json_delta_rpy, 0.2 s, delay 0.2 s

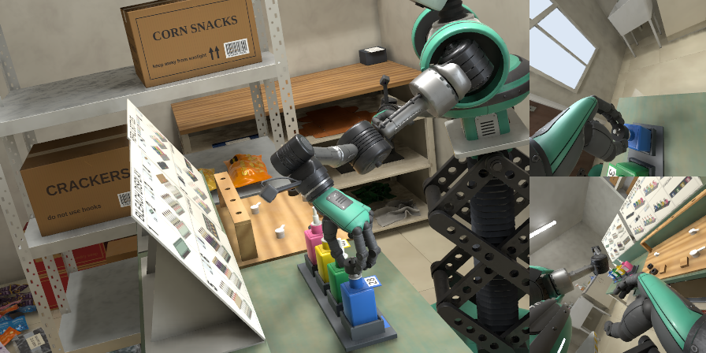R 197 -5 183, -59 80 -1, 81 59 -1, 51, tips 15 14 124, 24 80 126, 6 80 125, -10 40 66, -21 39 60. L 307 684 152, -2 -4 -100, 86 -51 0, 25, tips 14 -25 124, 23 -63 125, 6 -66 125, -10 -43 56, -22 -42 51. Base. Camera 200 1676 707, 22 -91 -34, -97 -17 -17

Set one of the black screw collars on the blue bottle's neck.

{"left": {"position": {"x": -0.7, "y": 0.1, "z": -1.4}, "grip": 0.10}}
